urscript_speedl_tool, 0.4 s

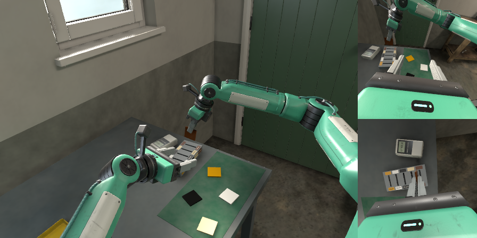R 19 572 863, -36 92 14, 52 7 85, 4. L -18 462 557, 64 36 68, 73 0 -69, 72. Camera 685, -3 52 86, 100 5 0

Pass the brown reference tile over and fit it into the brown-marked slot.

speedl(in_tool([-0.018, 0.007, 0.047, -0.11, 0.00, -0.06]), a=5) # right
rq_move(255) # right
speedl(in_tool([0.000, 0.000, 0.000, 0.00, 0.00, 0.00]), a=5) # left
rq_move(88) # left
